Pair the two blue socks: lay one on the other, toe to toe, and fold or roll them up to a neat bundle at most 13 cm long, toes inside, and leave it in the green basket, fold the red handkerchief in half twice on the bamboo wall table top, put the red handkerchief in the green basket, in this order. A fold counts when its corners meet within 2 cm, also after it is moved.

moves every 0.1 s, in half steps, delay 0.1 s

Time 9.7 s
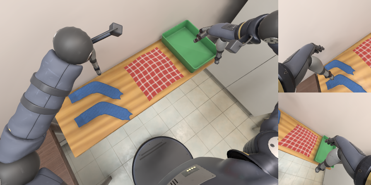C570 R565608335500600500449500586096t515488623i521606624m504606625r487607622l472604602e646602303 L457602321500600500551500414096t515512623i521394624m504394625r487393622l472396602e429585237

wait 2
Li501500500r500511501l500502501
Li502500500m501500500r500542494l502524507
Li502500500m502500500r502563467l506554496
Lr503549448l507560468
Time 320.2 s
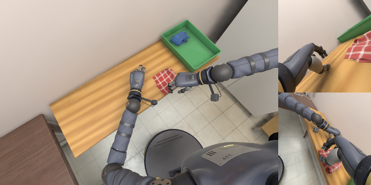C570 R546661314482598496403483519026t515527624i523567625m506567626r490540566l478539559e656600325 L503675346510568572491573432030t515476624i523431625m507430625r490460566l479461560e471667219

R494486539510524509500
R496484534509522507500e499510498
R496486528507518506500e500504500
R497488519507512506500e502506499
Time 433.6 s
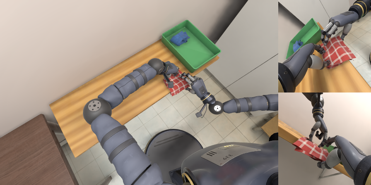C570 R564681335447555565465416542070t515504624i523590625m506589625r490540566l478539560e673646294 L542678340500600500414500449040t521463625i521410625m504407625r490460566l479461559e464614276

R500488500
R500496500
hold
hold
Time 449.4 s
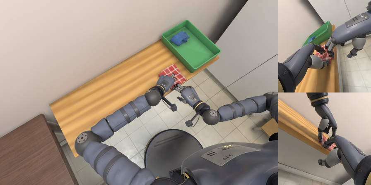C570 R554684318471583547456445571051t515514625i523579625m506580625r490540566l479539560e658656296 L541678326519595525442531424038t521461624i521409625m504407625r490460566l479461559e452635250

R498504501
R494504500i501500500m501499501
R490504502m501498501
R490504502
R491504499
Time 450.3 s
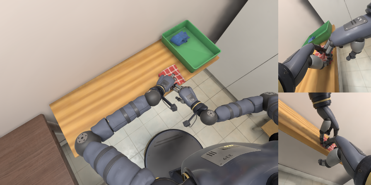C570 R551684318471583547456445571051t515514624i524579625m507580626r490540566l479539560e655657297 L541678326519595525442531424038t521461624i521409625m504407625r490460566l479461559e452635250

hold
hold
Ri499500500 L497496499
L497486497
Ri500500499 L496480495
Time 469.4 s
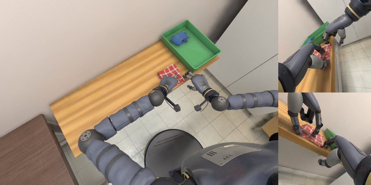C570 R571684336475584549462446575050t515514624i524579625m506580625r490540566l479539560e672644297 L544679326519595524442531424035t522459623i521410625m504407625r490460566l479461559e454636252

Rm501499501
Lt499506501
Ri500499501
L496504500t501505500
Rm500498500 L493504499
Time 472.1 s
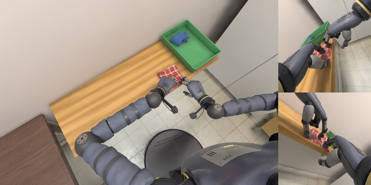C570 R564684327475584549462445574051t515514625i524580626m506581625r490540566l479539560e665651296 L542679324519595525442531424034t523458623i521410625m504407625r490460566l479461559e452635250

R515506509m500498500 Lt500508501
R515504509m500497500 Lt500509501
Lt500509502
hold
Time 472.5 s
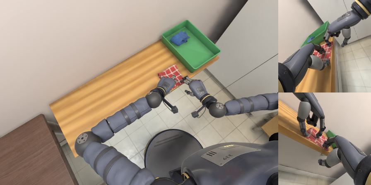C570 R566684328475584549462445575051t515514624i524580625m507581625r490540566l479539560e668649296 L542679324519595525442531424036t523459622i521410625m504407625r490460566l479461559e452635250

Rm499497500 Lt500506503
Rm499496500
Ri499499501
R504490500
R505476496 L500504500
R503470481497498499500m500499500 L497492499
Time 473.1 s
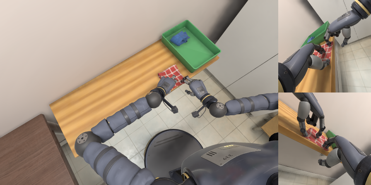C570 R567683328476584548462446575050t515514624i523579626m506579625r490540566l479539560e669648296 L542679324519595525442531424036t523459623i521410625m504407625r490460566l479461559e452635250

R501474465495494498500i501500500m500502500e506490504 L493480499
R500480457494490496500e506490504 L480474498t495503501
R500486457494490496500e504496500 L464474495t492500500
R500492474 L457478494
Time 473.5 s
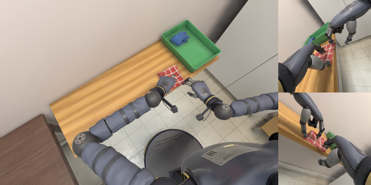C570 R567678322475586545458449575050t515514625i524579626m506579625r490540566l479539560e670647297 L540676324518595524442531424042t522465625i521410625m504407625r490460566l479461559e450632249

R501498491 L459480495t496499500
L473488498
Lt499500500
Lt499500500
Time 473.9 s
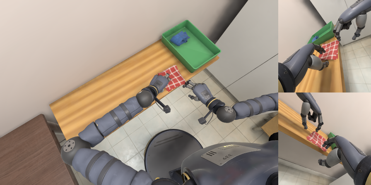C570 R567676318475587543456450574050t515514625i524579626m506579625r490540566l479539560e670647296 L532672323519595525442531424041t515464625i521410625m504407625r490460566l479461559e445626244

R500500500
R497500499 L499500503
R484502493501500502500 L493502520504500498500
R469504487503502503500 L487504542507500495500
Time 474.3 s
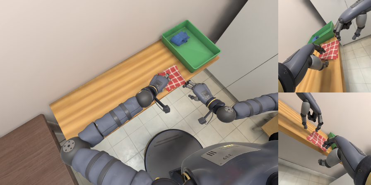C570 R567676318475587543456450574050t515514625i524579626m506579625r490540566l479539560e670647296 L531672323519595524442531424041t514464625i521410625m504407625r490460566l479461559e445626244

R456506481503504503500 L483506559508500493500
R450508477505504502500 L479508565510500492500
R458506481e445536498 L483510554509500494500
R468504485503502501500e460522501 L490510539506500498500
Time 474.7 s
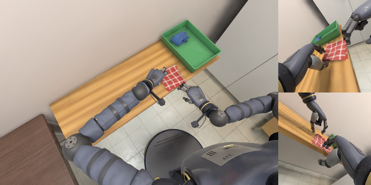C570 R558678314474585546458447574050t515514625i524579626m506579625r490540566l479539560e660656295 L528673335523593530444538426041t514464625i521410625m504407625r490460566l479461559e446626248

R481502490 L502516525504500498500
L506520515
L507516506
hold
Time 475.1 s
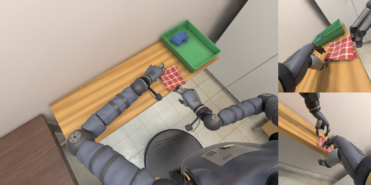C570 R553678312474584547459446574050t515514625i524579626m506579625r490540566l479539560e654659295 L527676341525591532445541427041t514464625i521410625m504407625r490460566l479461559e449627251

L500500500
hold
R499500503
R494506513501498502500 L507500501
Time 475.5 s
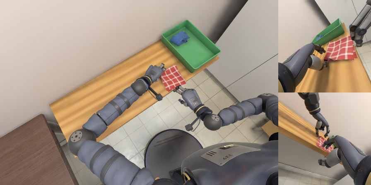C570 R554678312474584547459446574050t515514625i524579626m506579625r490540566l479539560e654659295 L528677342524591532445541427041t514464625i521410625m504407625r490460566l479461559e449628251

R488516524501496502500 L515500500
R488520524500496500500 L518500501
R492518516500496500500 L515502505
R495518509 L510506503
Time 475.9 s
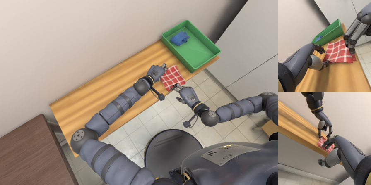C570 R551682317473584547458446573050t515514625i524579626m506579625r490540566l479539560e654658296 L531677342524591532445541427041t514464625i521410625m504407625r490460566l479461559e450629252

R499518503 L504510500
R499512498
L500506500t503501500
hold
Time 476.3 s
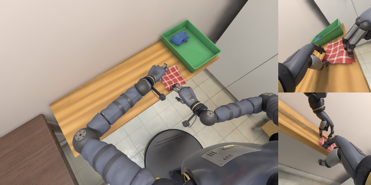C570 R551684317472584547458445572051t515514625i524580626m506581625r490540566l479539560e654658296 L532678342524591533445541427040t514463624i521410625m504407625r490460566l479461559e451631253

Ri499500499m501498500
Lt503502501
R496504502
R493504503499502498500m500497500
R490504506499506498500i501500500 Lt503503501
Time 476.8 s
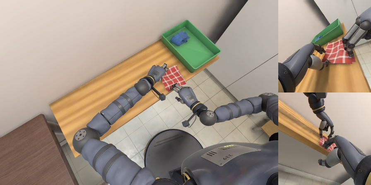C570 R551684318472583547458445572051t515514624i523580625m507581625r490540566l479539560e654658296 L532678342524591533445541427039t516462624i521410625m504407625r490460566l479461559e451631253

R490504506497506499500m500497500
R490504506497504499500
R491504506497504499500e483502507 Lt502503501
R495504504 Lt502503501
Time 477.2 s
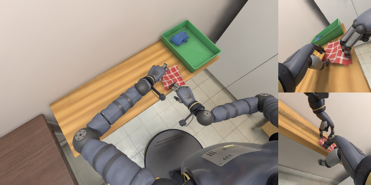C570 R548684319474584548460445573050t515514624i524580625m506580625r490540566l479539560e651660296 L532678342524591533445541427039t518462624i521410625m504407625r490460566l479461559e451631253

hold
Lt502503501
hold
R498506501m500498501 L500502500
L496498500
L488492498t502503500
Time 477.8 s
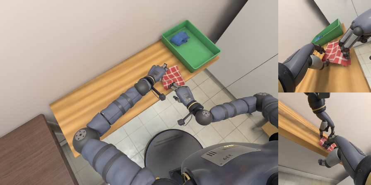C570 R548684319474584548461445574050t515514624i524580625m506580625r490540566l479539560e649660297 L532678342524591533445541427039t519462624i521410625m504407625r490460566l479461559e451631253

L478490494t502502500
R500504500 L472492490t498500500
R502496499 L481496490t495499500
R503486497 Lt494499500
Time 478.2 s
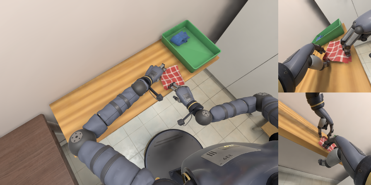C570 R548684319474584548461445574050t515514624i524580625m506580626r490540566l479539560e649660297 L528677341524591533445541427042t520465625i521410625m504407625r490460566l479461559e449628251

R508482488500502500500
R514484477500506500500m500501500
R518492469500508500500 Lt499500500
R516496470500506500500
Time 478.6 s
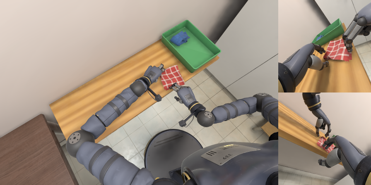C570 R550681316475584548462446575049t515514624i524580625m506578626r490540566l479539560e649661296 L527676340524591532445541427041t515464625i521410625m504407625r490460566l479461559e448627250

R511500480500504500500
R503500492
Re496498506
R500500500
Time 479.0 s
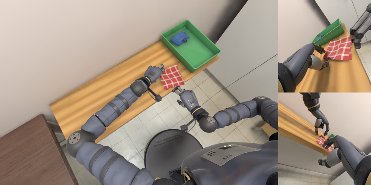C570 R552680312477584549465446576050t515514624i524580625m506579626r490540566l479539560e649663293 L527676340524591532445541427041t514464625i521410625m504407625r490460566l479461559e448627250

hold
R502498504499500498500t500503500i500497501m500498500 L499498498
R499482520491500495500t500505500i499498501m500496499r500500499 L488492487507504495500
R495464541479498491500t500502500i500498500m500498499r499500500 L477486475514506488500
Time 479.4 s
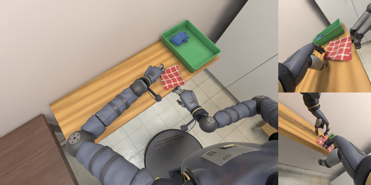C570 R552680312477584549464446576049t515515625i524579625m506578626r490540566l479539560e649662294 L527676340524591532445541427041t514464625i521410625m504407625r490460566l479461559e448627250

R491454553472496485500i500499500r499500500 L468484463517510484500
R492452559470494484500r500500501e478456558 L464486459519512484500
R489466563468496485500i500499500r501500500e475456555 L464488459521510483500
R486484566468498485500e468464543 L465494456520508481500
